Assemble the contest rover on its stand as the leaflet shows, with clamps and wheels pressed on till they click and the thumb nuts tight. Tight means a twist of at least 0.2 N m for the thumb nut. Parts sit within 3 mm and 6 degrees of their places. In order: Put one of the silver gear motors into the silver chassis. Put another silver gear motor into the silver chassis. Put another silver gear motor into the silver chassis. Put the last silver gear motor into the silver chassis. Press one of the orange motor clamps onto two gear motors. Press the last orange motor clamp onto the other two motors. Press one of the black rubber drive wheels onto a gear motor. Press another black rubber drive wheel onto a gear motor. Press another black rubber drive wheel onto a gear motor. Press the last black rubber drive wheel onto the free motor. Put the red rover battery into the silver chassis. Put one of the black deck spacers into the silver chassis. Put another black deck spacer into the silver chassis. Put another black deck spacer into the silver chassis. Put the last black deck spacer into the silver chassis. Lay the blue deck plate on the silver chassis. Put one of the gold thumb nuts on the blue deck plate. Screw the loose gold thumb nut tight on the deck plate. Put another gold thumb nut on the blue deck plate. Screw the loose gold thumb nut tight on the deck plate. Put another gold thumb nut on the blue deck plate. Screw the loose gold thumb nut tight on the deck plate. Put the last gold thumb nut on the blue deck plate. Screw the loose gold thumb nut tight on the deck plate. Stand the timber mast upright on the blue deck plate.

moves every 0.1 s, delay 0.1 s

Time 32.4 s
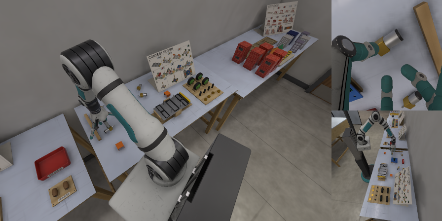C554 R402701369500600500428500569044t500470647i613463629m518524647r482524647l387463629e451558329

hold
hold
R502498500
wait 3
R503508501500498500500t500501500m500499500r500499500
R504518502500496500500t500505498i499500501m497496498r503496498l501500501
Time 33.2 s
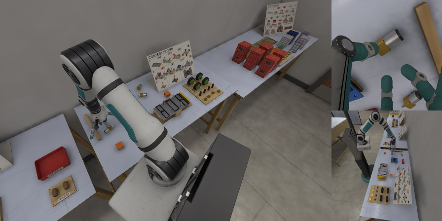C554 R402701369500600500427500569044t500470647i613463629m518524647r482524647l387463629e451559330

R504523503500495500500t500502500i500500499m499499500r501499500l500500499
R504524504500495500500t500502499i500501500m499498499r501498499l500501500
R504522503t500506498i499501501m497496498r503496498l501501501
R503519501500498501500t500502501i502499498m499499501r501499501l498499498
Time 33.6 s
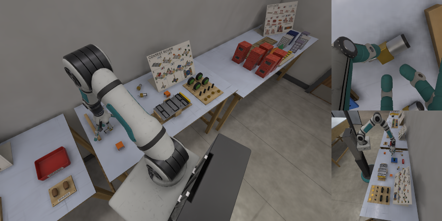C554 R403711370501600500423501564039t500473646i610464632m516522646r484522646l390464632e448565334

R502510500t500500501i503499497m500500501r501500500
Rt500505498i501499499m497496498r503496498l499499499
R501499500t500501500i503499497m499499500r500499500l497499497
Rt500503499i502499498m498498499r501498500l498500498
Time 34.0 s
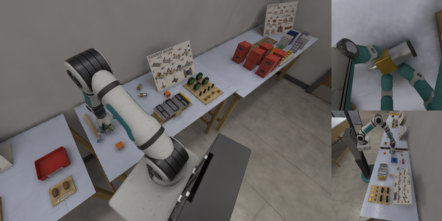C554 R404715371500600500422500563031t500478645i610464632m514519645r486519645l390464632e447567335

Rt500505498i499500500m497496498r502496499l501501501
Rt500510495i495502504m495492496r505493496l505502504
Rt500507497i493502505m496494497r504495497l506502505
Rt500507497i495502504m496494497l506502504
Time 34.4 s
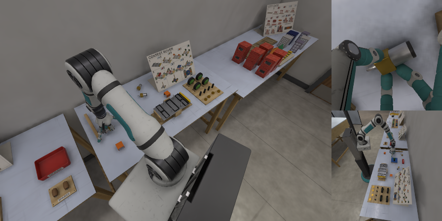C554 R404715371500600500422500563026t500480644i603467638m512518645r488517644l396466637e447567335

Ri498501501r503496498l503501502
Rt500508496m496493497r503495498l501500501
R501498500i501500499r503494498
R501494500t500509496m496492497l498499499
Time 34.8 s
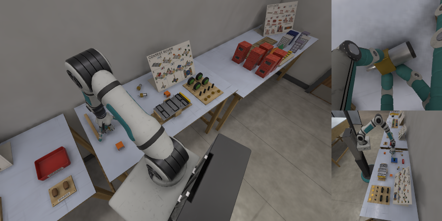C554 R404715371500600500422500563025t500480644i596469642m512518645r488517644l401468641e447567335

R501489500m496492496r503494497
R501483500m495491496r503493497
R501477499t500510495r504493497
R501469500t500512494m494489495r505492496
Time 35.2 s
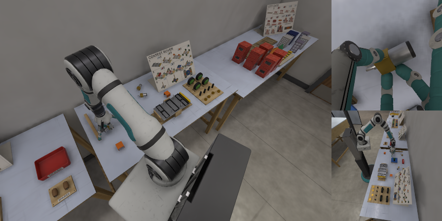C554 R404708370500600500422500563025t500480645i595469643m512518645r488516645l402468641e449562333

R502462501t500513493m494489494
R506458502500499499500r505491495
R511458505500497499500t500513493
R520465510500493500500
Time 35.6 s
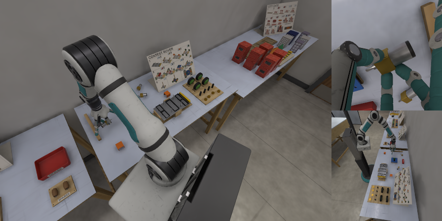C554 R406691372500600500421500561024t500480645i595469643m512517646r489516645l402468641e457552327

R530475515499490500500
R539486521499487500500
R546494525500485500500m495488493
R550498526500484500500
